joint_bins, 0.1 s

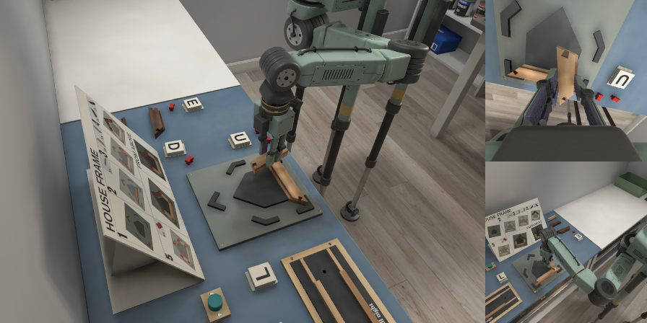R joints -103 101 78 107 -104 -98 -20, 533 349 98, 0 -1 -100, 24 -97 1, 27. Torso joints 591. Base. Camera 895 918 755, -32 -62 -72, -91 42 4

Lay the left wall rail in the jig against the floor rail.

131 126 129 113 133 125 151 1 128 128 128 128
